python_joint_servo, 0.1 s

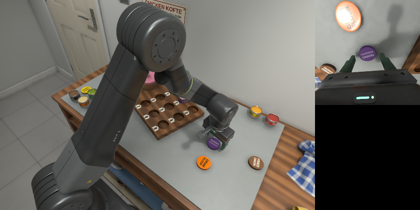R joints 16 47 86 1 38 -4, 572 -212 44, 17 -4 -99, 22 98 0, 74. Torso joints 493. Base. Camera 79 -293 701, 55 44 -71, 63 -78 0
arm.servo_j([0.280, 0.814, 1.493, 0.019, 0.663, -0.074])
arm.gripper.move(0.074)
torso.move(0.493)
base.move(0.000, 0.000, 0.000)

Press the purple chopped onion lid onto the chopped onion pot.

arm.servo_j([0.278, 0.839, 1.497, 0.020, 0.633, -0.074])
arm.gripper.move(0.043)
